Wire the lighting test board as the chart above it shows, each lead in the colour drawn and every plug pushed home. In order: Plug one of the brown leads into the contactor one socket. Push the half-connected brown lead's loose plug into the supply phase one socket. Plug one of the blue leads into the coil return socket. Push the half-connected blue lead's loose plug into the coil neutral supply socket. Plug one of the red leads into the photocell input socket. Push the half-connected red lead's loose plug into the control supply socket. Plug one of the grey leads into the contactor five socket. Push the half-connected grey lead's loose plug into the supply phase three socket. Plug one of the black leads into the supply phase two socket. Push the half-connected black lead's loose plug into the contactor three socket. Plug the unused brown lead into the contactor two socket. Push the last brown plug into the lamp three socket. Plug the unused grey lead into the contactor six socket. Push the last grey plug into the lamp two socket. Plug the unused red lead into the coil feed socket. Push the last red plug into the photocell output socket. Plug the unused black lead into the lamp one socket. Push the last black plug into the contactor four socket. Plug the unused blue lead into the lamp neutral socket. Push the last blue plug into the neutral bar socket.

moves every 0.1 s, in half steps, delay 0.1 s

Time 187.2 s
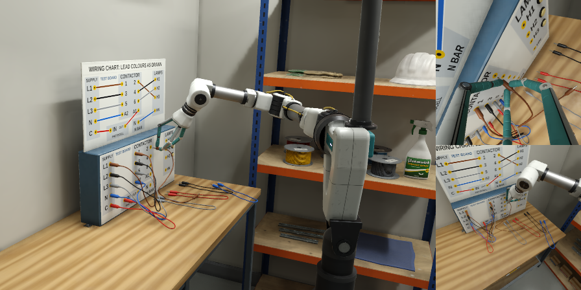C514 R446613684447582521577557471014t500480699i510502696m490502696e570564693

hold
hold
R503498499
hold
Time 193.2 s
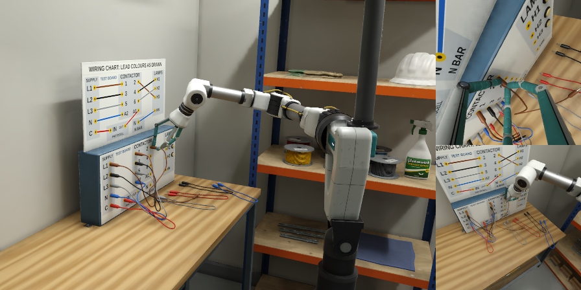C514 R442614685447582520577557471009t500476700i504500697m495500697e566563691

R483500506
hold
Ri494500498m509500497
Ri491500497m513499496
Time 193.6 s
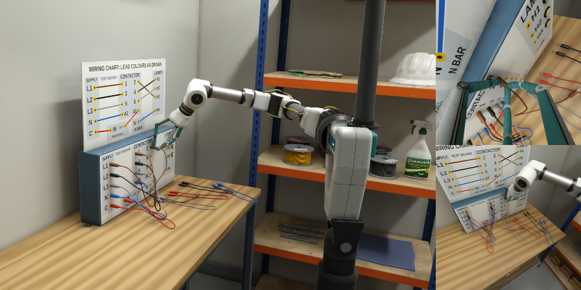C514 R442614685447582520577557471009t500476700i504500697m495501697e566563691

Ri488499495m517498494
Ri484492493m520491492
Ri481486491m519486491
R490504503i483483491m518483490
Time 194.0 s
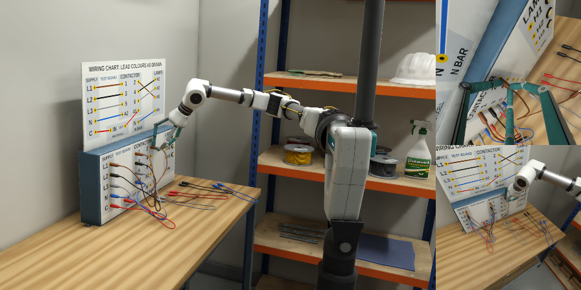C514 R441613685447582520577557471010t500480699i504506697m496507698e566563691

hold
hold
Ri493492498m506492498
Ri490489496m509488496
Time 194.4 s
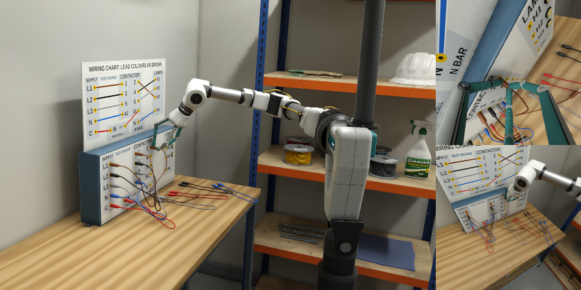C514 R442614685447582520577557471009t500478699i504504697m496505697e566563691

Ri486485495m513484495
Ri485483494m514481493
Ri485481492m515479491
Ri483480489m517478488
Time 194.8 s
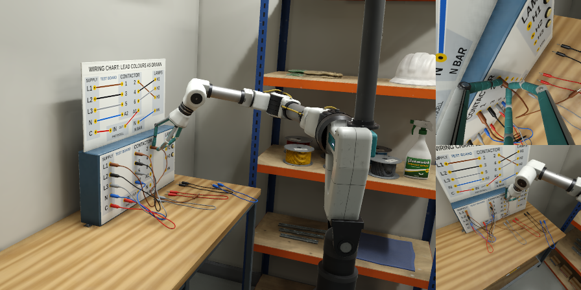C514 R442614685447582520577557471009t500478700i504503698m496503698e566563691

hold
Ri496498497m506497497
Ri493497496m509497496
Rt500505500i513508502m487508502
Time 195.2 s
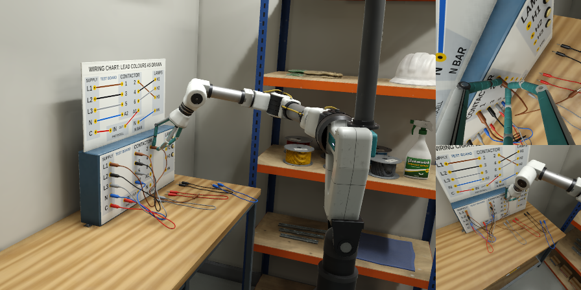C514 R442614685447582520577557471009t500478699i504503697m496504698e566563691

R493502502t500502500i517507502m483507502
R500504500i518506503m482506503
R510504495t500500501i507503501m493503501
R515504493t500500501i499499500m501499500
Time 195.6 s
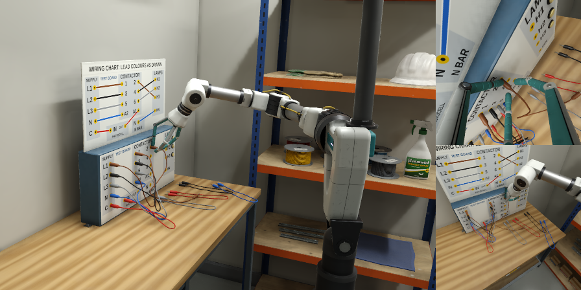C514 R441613686446582521576558471032t500480699i521512700m479512700e566563691

R520498492i496498500m504498500
R525492490501502498500
R536476488501514498500t500505499m502499500
R547460487500528500500t500505499
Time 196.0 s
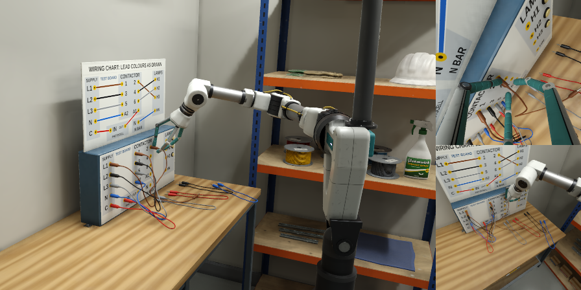C514 R443613685446582521576558471029t500478700i518510700m482510700e568563692

R554452492500540500500
R558458500500546500500t500499500
R560482505500550500500
R559506509500550500500
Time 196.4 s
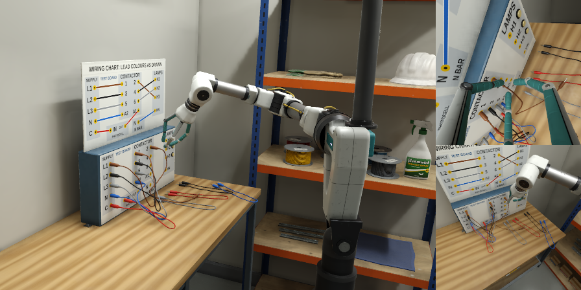C514 R452607685452582532568558455026t500481700i518510700m483510700e570561692

R556530505500550500500e501496498
R552542504501550498500e494500498
R547550500501550498500
R544552497501550498500
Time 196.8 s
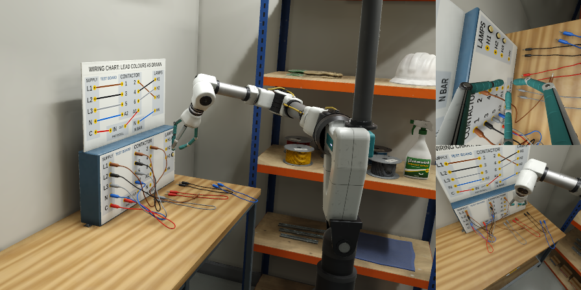C514 R463613688464582545551558436027t500480700i518510700m483510700e569561692

R541554494500550500500
R541554492500550500500
R540554489500550500500
R540556485500550500500
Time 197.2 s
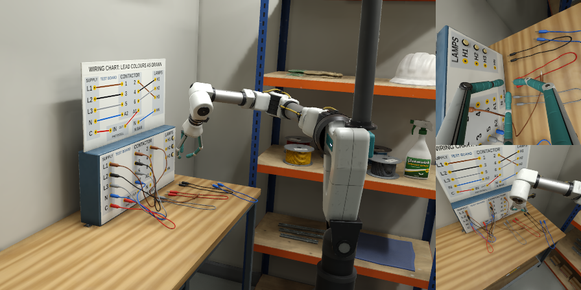C514 R469621688476582552534557426027t500480700i518510700m483510700e566562691

R535556481500550500500
R530558475500550500500
R523560472501550498500
R517562472501550498500
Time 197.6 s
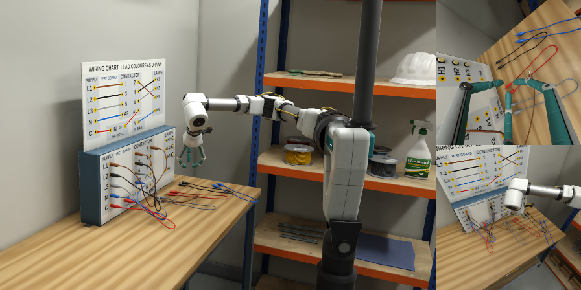C514 R475631685491582557512557419027t500480700i518510700m483510700e560565689

R508564473500550500500e443522470
R502566477500550500500
R499568480500550500500
R497568484500548500500
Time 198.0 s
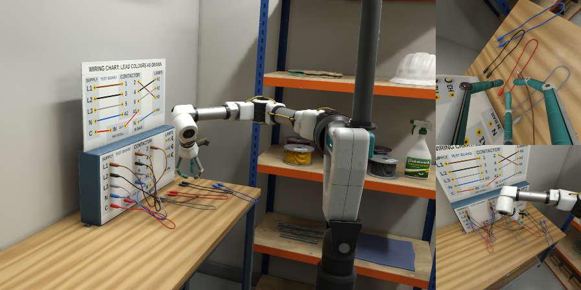C514 R478642681508582557489557419027t500480700i518510700m483510700e550568684

R498568489500546500500
R500562494500540500500
R501544498502528501500
R503526499
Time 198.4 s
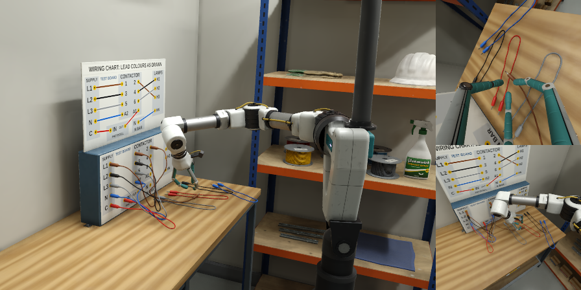C514 R478654680523582553468558425027t500480700i518510700m483510700e541575677

hold
R503502499
hold
hold
hold
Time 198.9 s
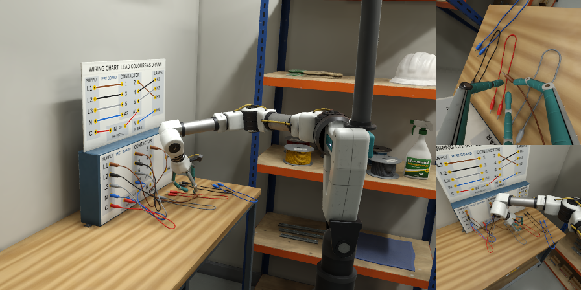C514 R478655680524581553466558426027t500480700i518510700m483510700e540576677

hold
R513512511506496496500
R521528523514490492500
R526542529517488489500
R521544525516490491500
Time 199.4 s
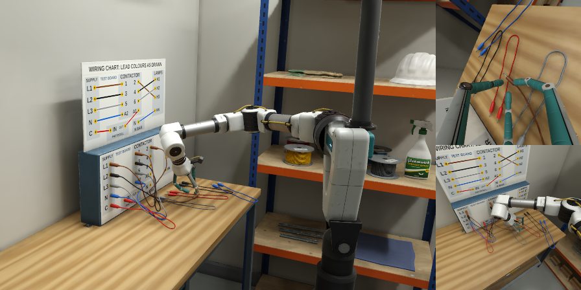C514 R480658683525579556470562427027t500480700i518510700m483510700e541577677

R513542516
R508538507
R506526502
hold
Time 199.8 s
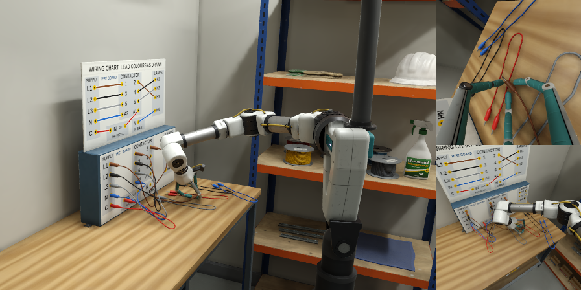C514 R482665686525575562474567430026t500480700i518509700m483508699e540580676

hold
Ri500503500m500503500
Rm500504501
Rm500505501
Ri476489491m524489491
hold
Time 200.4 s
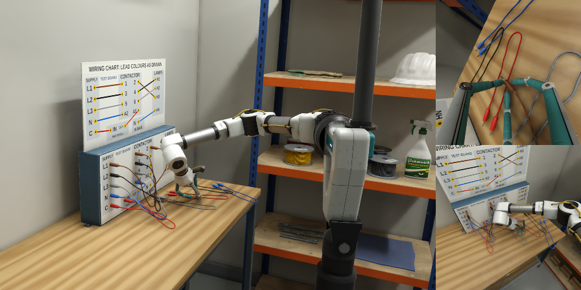C514 R482666686525575562474567430025t500480700i517508699m483507699e540580676

Rm520490491
Ri483497494m517498494
Ri484499494m516500494
hold
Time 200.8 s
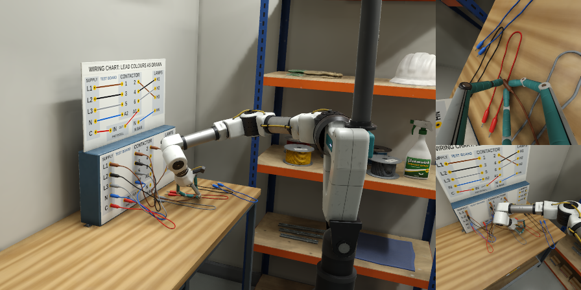C514 R482666686525575562474567430014t500479700i510501696m490500696e540581676

hold
hold
hold
hold
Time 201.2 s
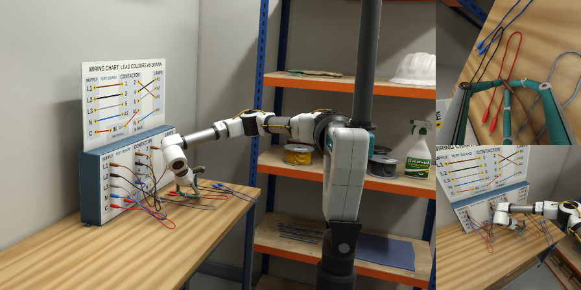C514 R482666686525575562474567430014t500480700i510502696m490502696e540581676

R501474498498490499500
R500454500494480500500
R497444509492466499500
R495450519490460498500
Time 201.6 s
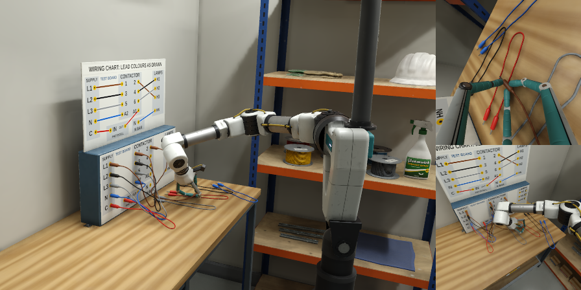C514 R482663686522576562479565427014t500480700i510502696m490502696e544578679

R490460528491454497500
R486464533491452497500
R486464533492452497500
R488464534494452498500
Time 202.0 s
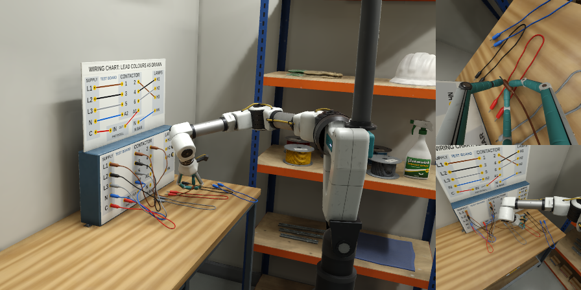C514 R479657690509579561497562421014t500480700i510502696m490502696e550574683

R488462534494452500500
R488462532494450498500e564480530
R488458532496450501500e570478530
R489458530496450499500
